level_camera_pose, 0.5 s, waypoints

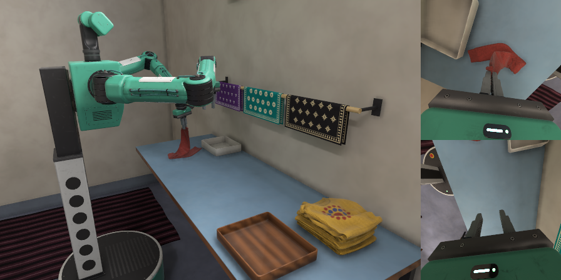R -16 274 1380, 0 100 1, 89 -1 46, 40. L -173 459 1679, 9 99 8, -73 12 -67, 3. Base. Camera 637, -1 31 95, 100 3 0
R496568595500600501589499546040 L457615670509599508427512433003 B500500500

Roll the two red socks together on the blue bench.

L450611664513599509420516443000
